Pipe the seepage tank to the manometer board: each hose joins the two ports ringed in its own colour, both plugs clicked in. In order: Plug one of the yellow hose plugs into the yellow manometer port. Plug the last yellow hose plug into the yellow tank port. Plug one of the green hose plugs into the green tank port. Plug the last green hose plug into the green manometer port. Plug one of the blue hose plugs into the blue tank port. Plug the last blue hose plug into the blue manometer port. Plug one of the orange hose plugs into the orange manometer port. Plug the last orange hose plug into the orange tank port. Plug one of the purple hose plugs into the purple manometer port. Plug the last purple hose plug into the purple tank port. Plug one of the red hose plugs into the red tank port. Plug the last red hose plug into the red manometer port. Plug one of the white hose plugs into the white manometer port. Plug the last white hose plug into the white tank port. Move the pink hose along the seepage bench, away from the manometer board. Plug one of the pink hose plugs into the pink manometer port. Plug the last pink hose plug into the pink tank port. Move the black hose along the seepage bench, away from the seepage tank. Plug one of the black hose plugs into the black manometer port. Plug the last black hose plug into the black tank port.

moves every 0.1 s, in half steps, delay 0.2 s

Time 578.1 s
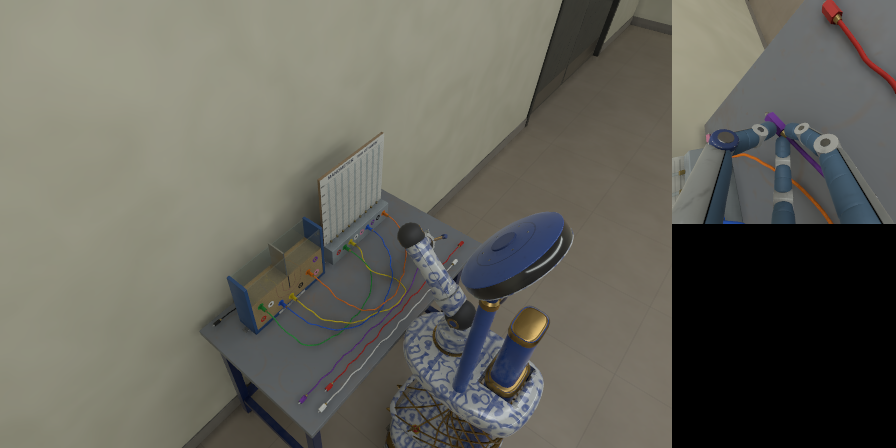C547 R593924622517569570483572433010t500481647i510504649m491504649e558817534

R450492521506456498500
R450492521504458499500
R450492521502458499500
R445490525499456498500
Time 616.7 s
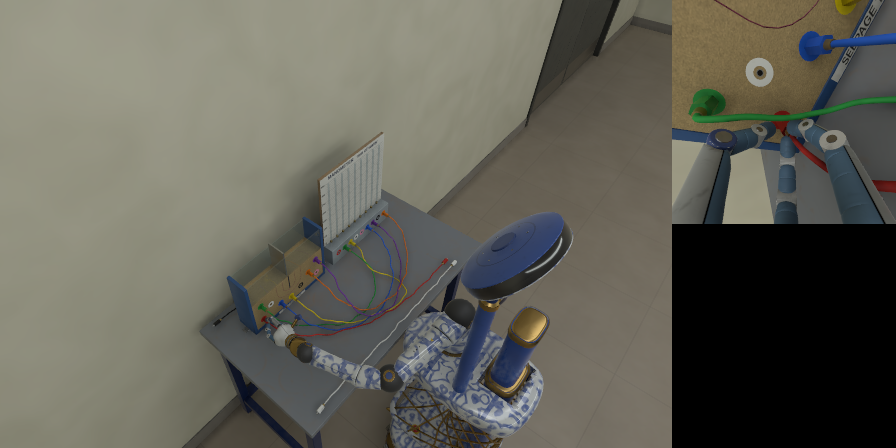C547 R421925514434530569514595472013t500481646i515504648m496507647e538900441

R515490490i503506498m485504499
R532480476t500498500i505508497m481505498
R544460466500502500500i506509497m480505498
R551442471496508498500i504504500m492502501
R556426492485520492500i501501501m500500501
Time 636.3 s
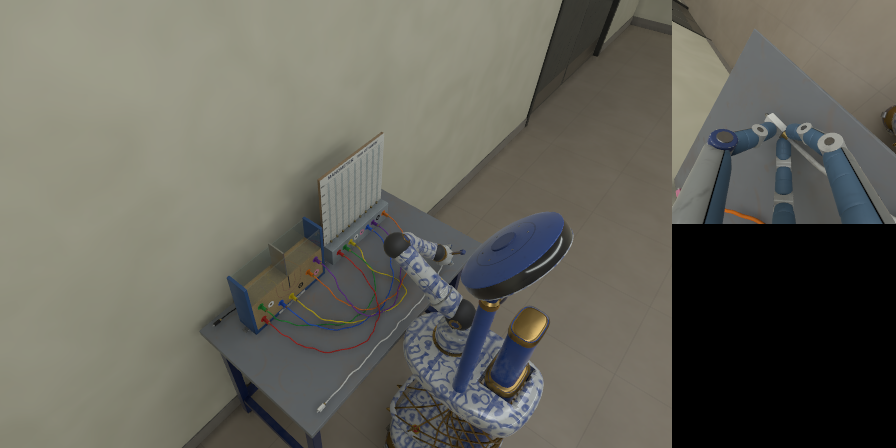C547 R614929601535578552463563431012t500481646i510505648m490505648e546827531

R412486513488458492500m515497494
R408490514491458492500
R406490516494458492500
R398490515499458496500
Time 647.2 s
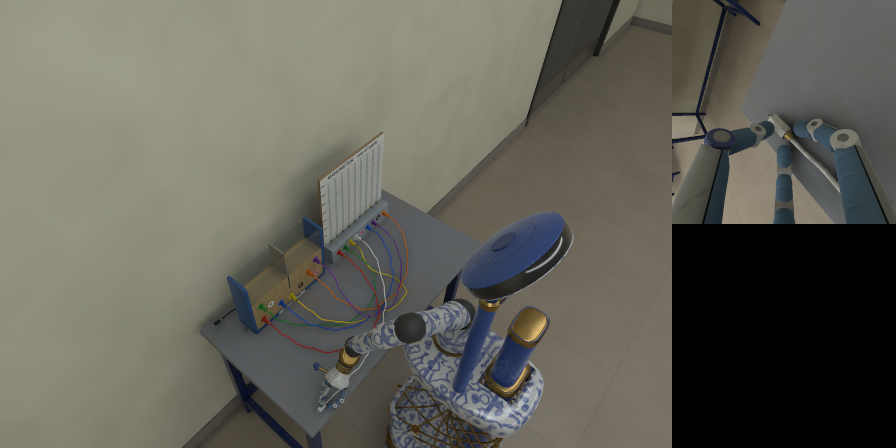C547 R478938436455574450551567554025t500479646i518509646m482510646e549825445

Ri502505502
Ri502506502m498506502
Rt500502500i490497501m511497501
Ri483495497m516495497
Ri485496497m514496497
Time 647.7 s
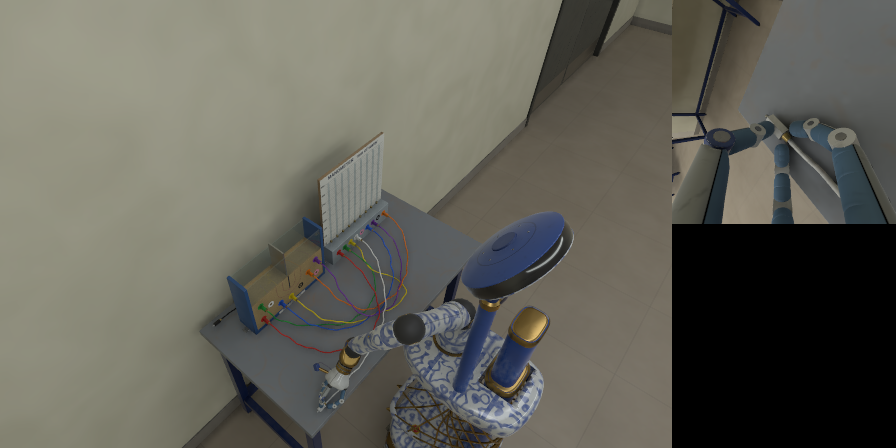C547 R478938436455574450550567554023t500479646i517506645m483507645e548826445

Ri493501499m506501499
Rt500501500i494503499m507503499
Ri494503499m506503499
Ri495503499
hold
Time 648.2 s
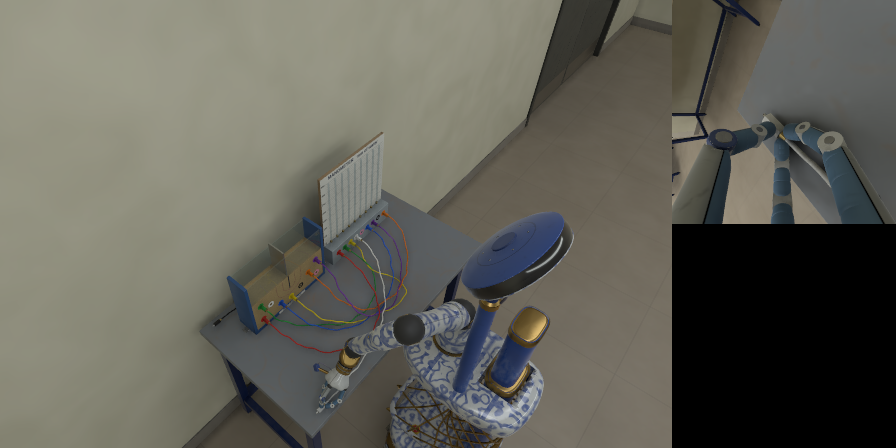C547 R478939436455574450550567554011t500481647i510503646m490503646e548826445

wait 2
R500484503
R496462508500504500500
R488442526498516501500i493500498m507500498
R482434547496526501500i490497497m510497497e528456524
R470436567494534499500i488496496m512496496e522460529
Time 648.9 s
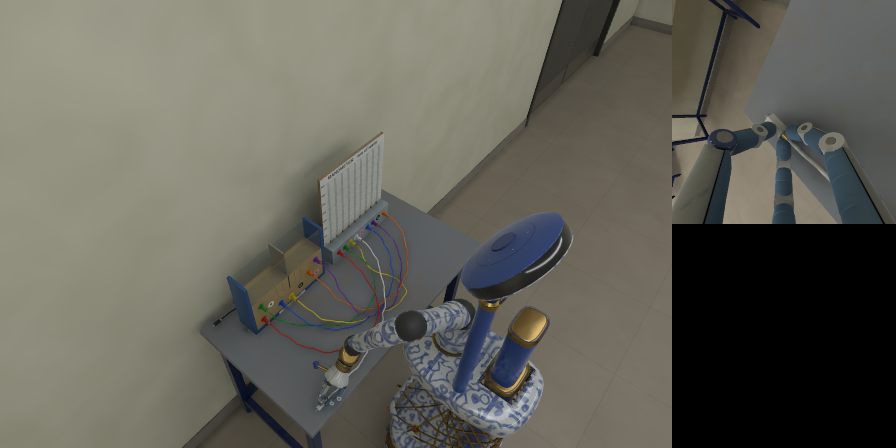C547 R478934438453574451552567553012t500481646i510505647m490506647e549823446

R461442585493540498500i487496495m513496495e512466537
R456450594495542497500i486496495m513497495e505472537
R453456597495542497500i486497495
R453460594496542495500
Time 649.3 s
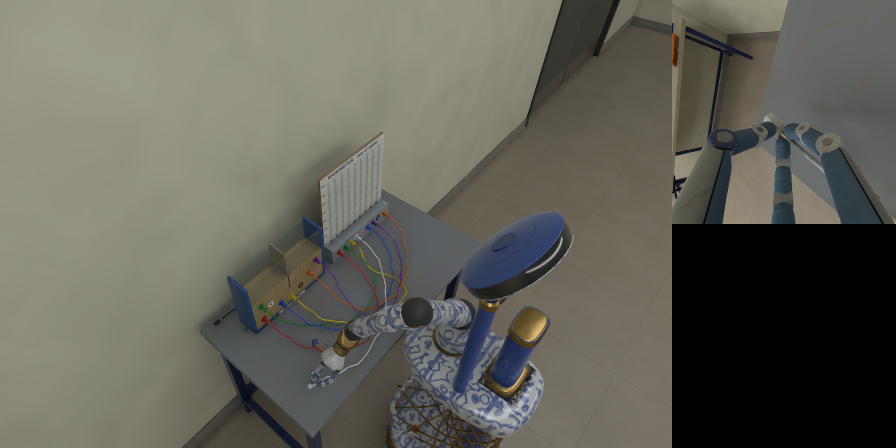C547 R471921453443572462564569535011t500481646i509504648m490504648e554814452

R453460594498544494500
R455460592501544494500
R455460590501544494500e497494518
R455460590501546494500e493500511
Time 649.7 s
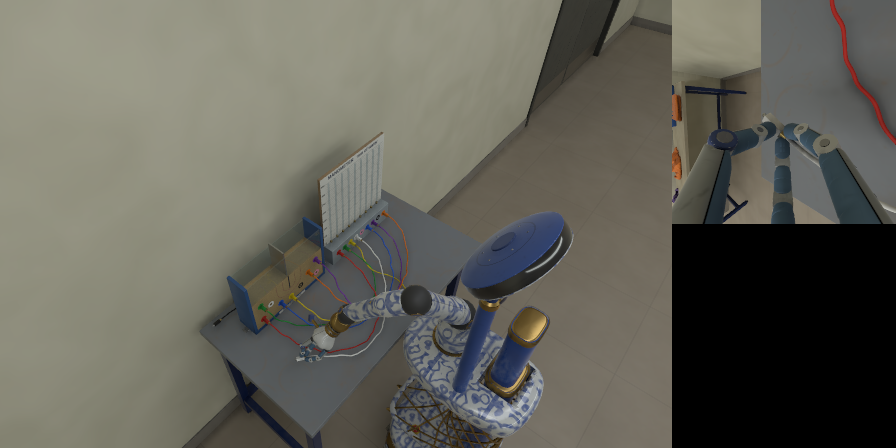C547 R460911477436575482575566508010t500481646i509503649m490504649e554810462

R457462586502546496500e490508501
R460464583504546499500e487518485
R463466575506544501500e483530464
R465466571508544501500
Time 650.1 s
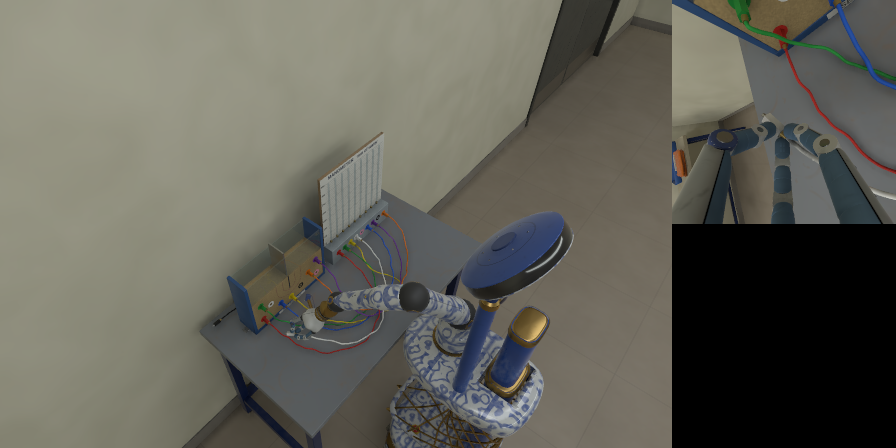C547 R451904494436577501576563486010t500481646i509503649m490504649e552810463

R465474568508544501500
R465504558508544504500
R464536548508544504500
R467556535507538502500
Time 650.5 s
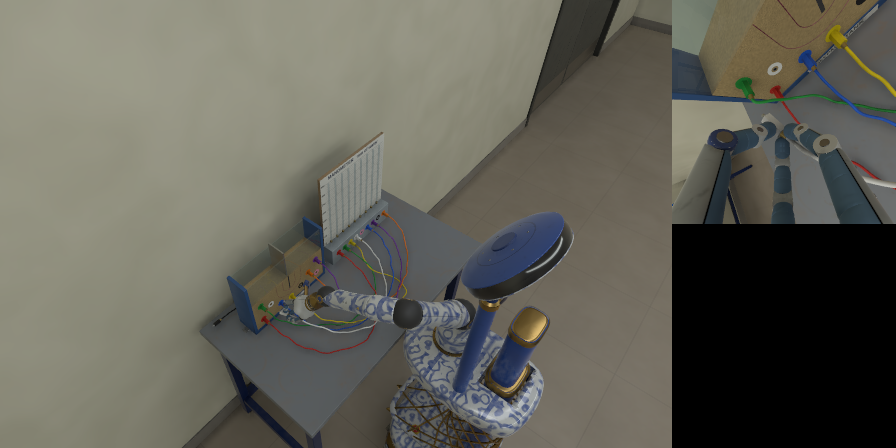C547 R444898510440576525568565466010t500481646i509503649m490504649e547819455

R471562524505530503500
R474550522504520505500
R475534521503512503500
R486518514
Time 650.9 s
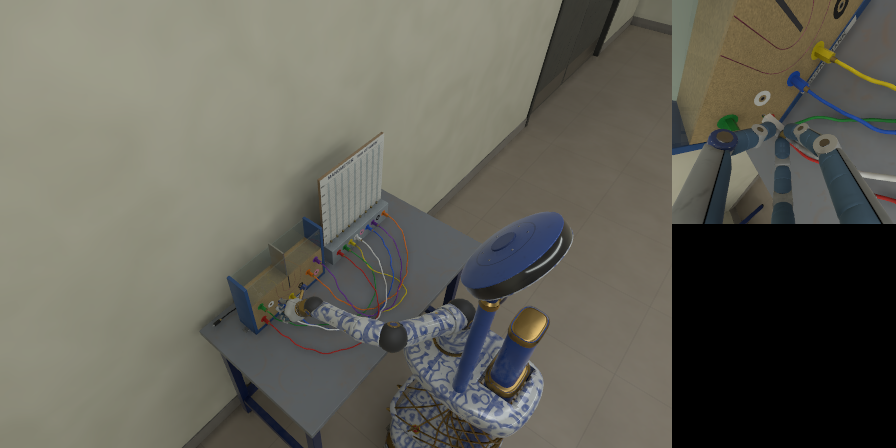C547 R437910518448573543556568453010t500481646i509503649m490504649e535844447

R494506505500502500500
hold
R500500500
hold
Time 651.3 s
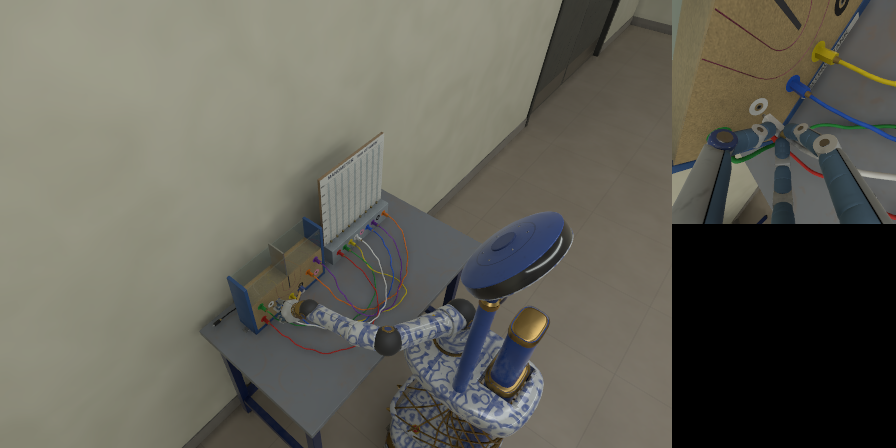C547 R435912520449573545555568451010t500481646i509503649m490504649e533848448

hold
hold
R492498506496506495500
R485498513492512491500
R486500512494510492500
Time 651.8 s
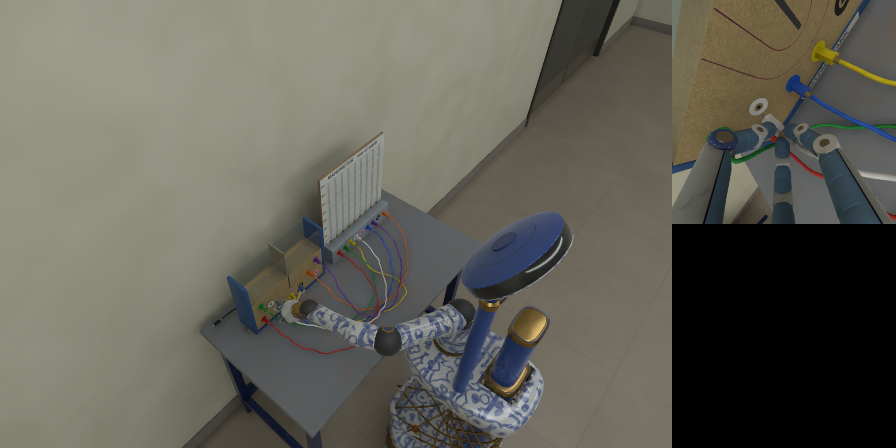C547 R435913520449573545555568452010t500481646i509503649m490504649e533848448

R491498508
R495498507
R494500508
R492500506
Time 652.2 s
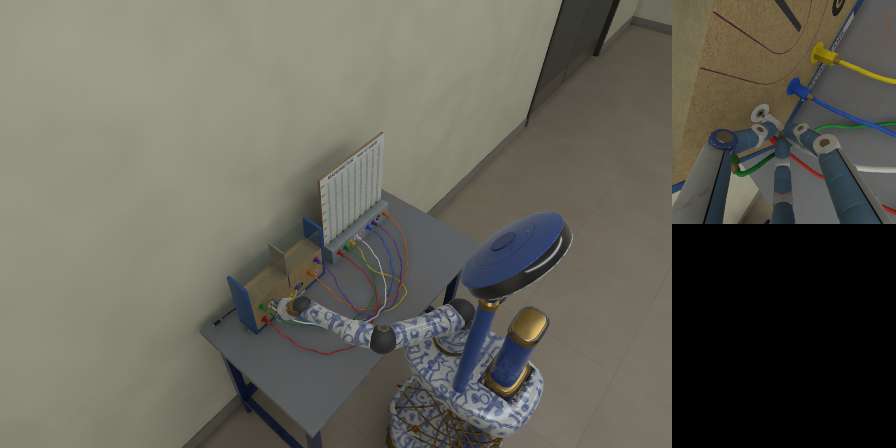C547 R432912522455577545555564446010t500481646i509503649m490504649e529852452

R492498506503500503500
R494500505510500512500
R497500503519500523500
R501500502524500529500
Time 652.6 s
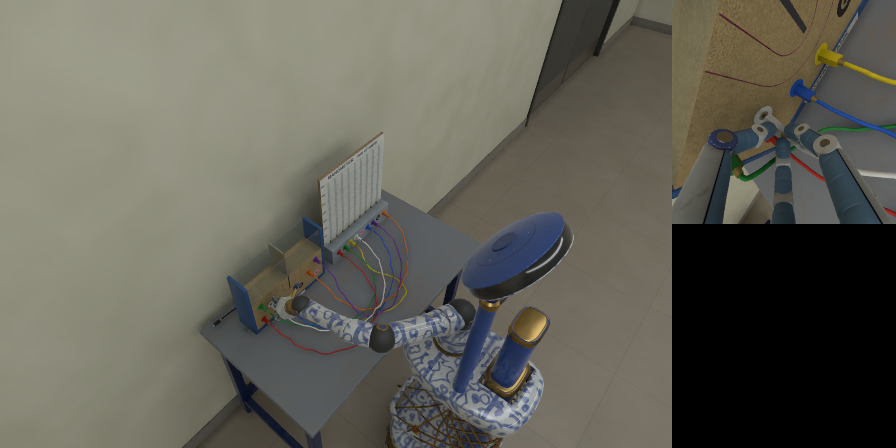C547 R431912523454577545554564446011t500481646i509504649m490505649e528853453

R500502503526500531500
R500502503528500531500
R500502503528502531500
R499502506526502531500
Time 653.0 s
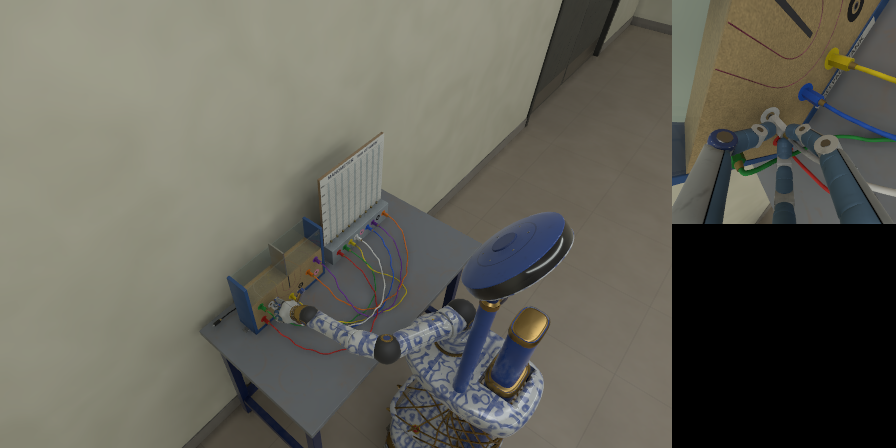C547 R431912523442560555541580457012t500481646i509506650m490506649e533857444

R498502507524500529500
R497500505518500521500
R496500508511500509500
hold
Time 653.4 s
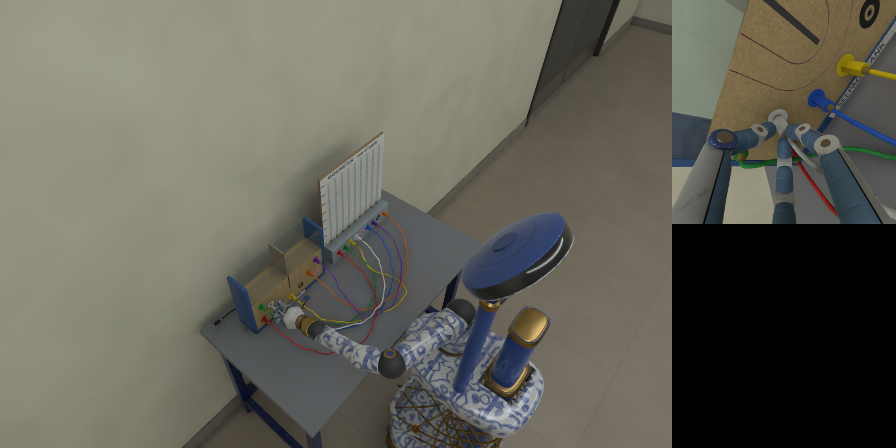C547 R431912523432536564523593473012t500481646i509505650m490506649e536867436

R496500508503500503500
hold
hold
hold
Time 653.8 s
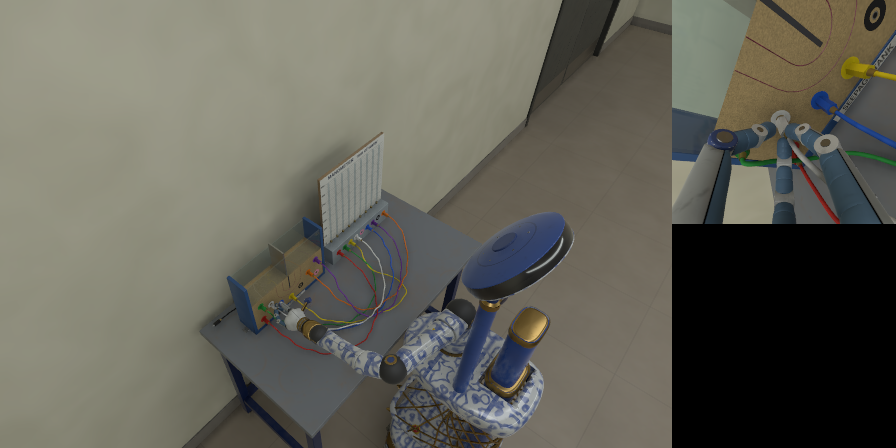C547 R431912523431530566519595477011t500481646i509505649m490506649e537871435

R495500509
R493500511
R490500513
R487500516
R484500518
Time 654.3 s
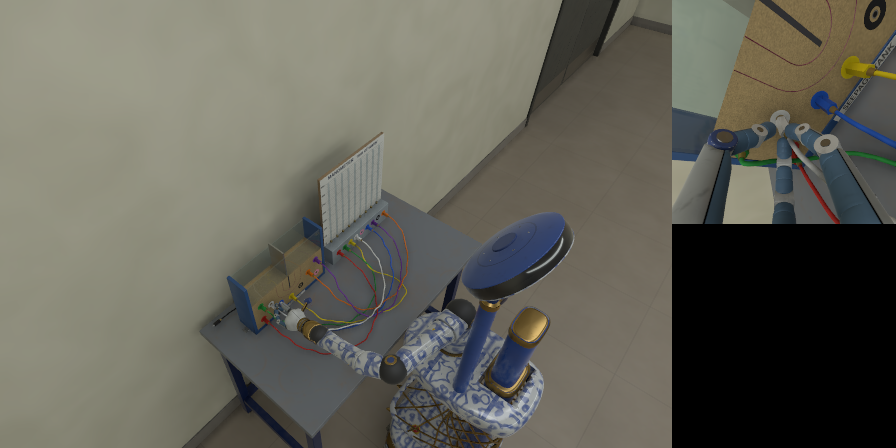C547 R431912523431530566519595477011t500481646i509505649m491506649e537871435

R482500523
R481502521
R483500520
hold
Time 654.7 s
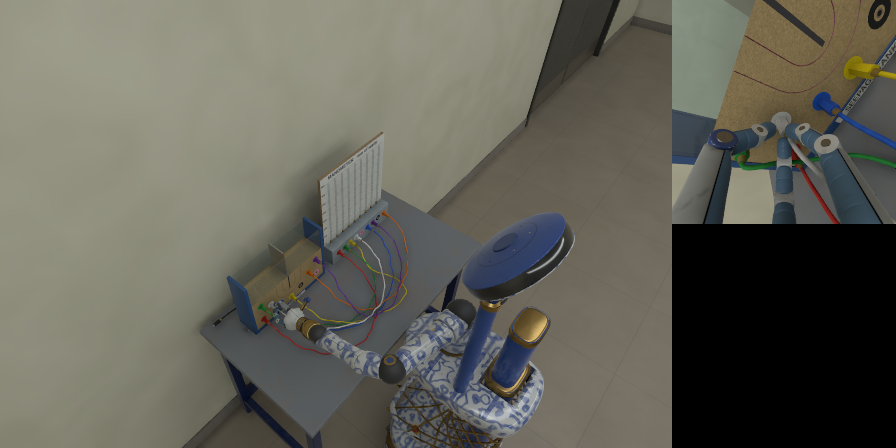C547 R430912524431530566519595477011t500481646i510505649m491506648e536873436

hold
R490500513
R496500508
R499500508
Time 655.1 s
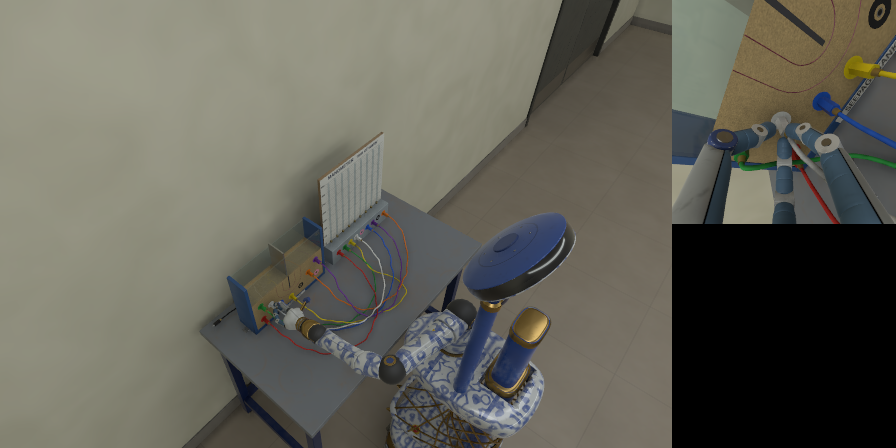C547 R430912524431530566519595477011t500481646i510505649m491506648e536873436

R501500507
hold
hold
R515492493t500501500i507506496m494504497
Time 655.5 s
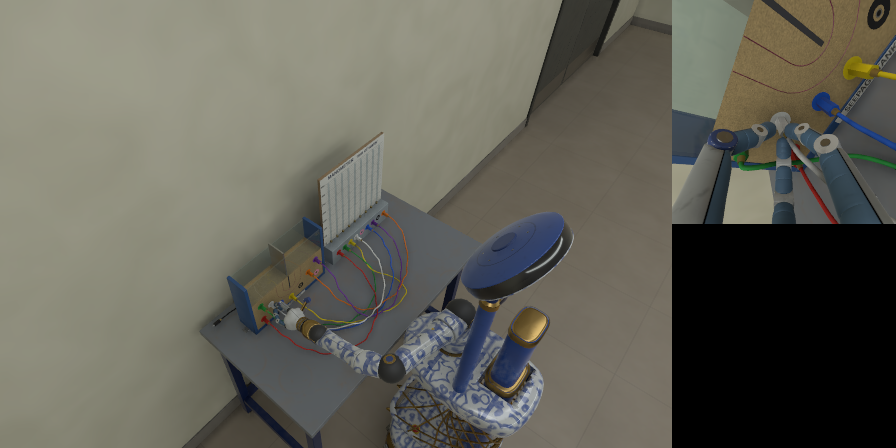C547 R430913524431529566519595477011t500481646i509504649m490505649e536871436

R532482479500502500500t500498500i512509495m489507496
R551464468497504497500i514510496m488507496
R562448469492506494500i507504500m493504500
R578444487480514488500t500499500i501500502m499501502e548426467
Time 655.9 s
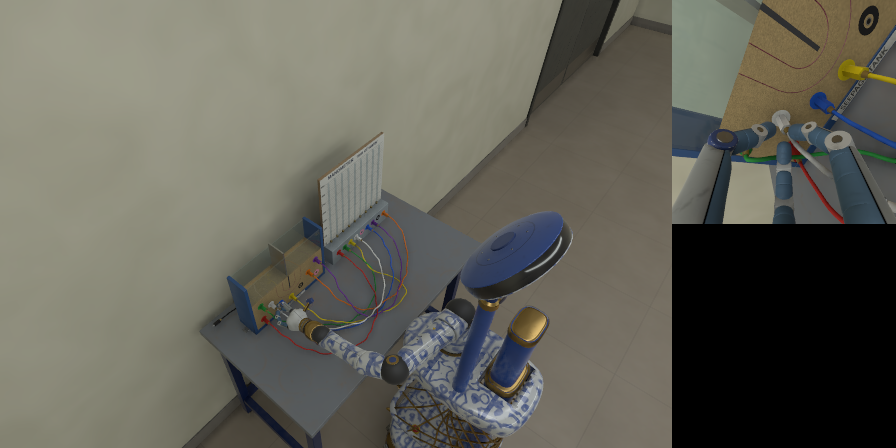C547 R435910521431530566519595477021t500480646i515509645m485509645e539869433

R594446507466520481500e545424478
R602452519460526476500m502499501e535432492
R599458519458526475500
R601462525458528475500
